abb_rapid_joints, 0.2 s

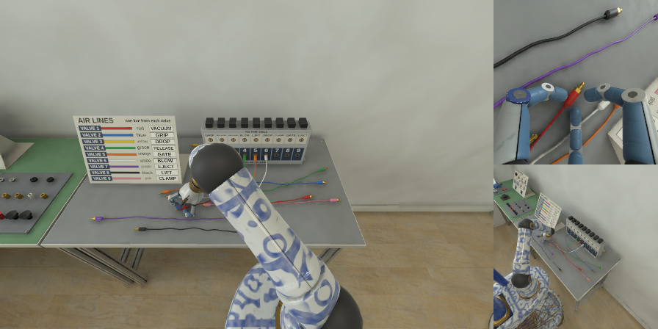R joints -48 51 -18 97 -105 -43 120, 443 416 864, -8 54 -84, 81 52 26, 29, tips 0 -22 133, 19 11 132, -19 11 133. Torso joints 571. Base. Head 0 48. Camera 19 151 1594, 67 0 -74, 0 -100 0
MoveAbsJ [-48.1,51.0,-17.9,96.7,-104.7,-43.4,119.6], vmax, fine, tool0;
g_MoveTo 28.6;
Set_thumb [0.0,-22.5,132.7];
Set_index [19.2,11.0,132.3];
Set_middle [-19.4,11.0,133.0];
Set_torso [571.4];
Set_base [0.0,0.0,0.0];
Set_head [0.0,47.9];

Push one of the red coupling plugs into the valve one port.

MoveAbsJ [-47.8,52.0,-17.5,96.1,-104.0,-43.0,118.8], vmax, fine, tool0;
g_MoveTo 28.9;
Set_thumb [0.0,-21.7,132.8];
Set_index [19.4,11.0,132.2];
Set_middle [-19.2,11.0,133.0];
Set_base [0.2,0.0,0.0];
Set_head [-0.1,47.9];
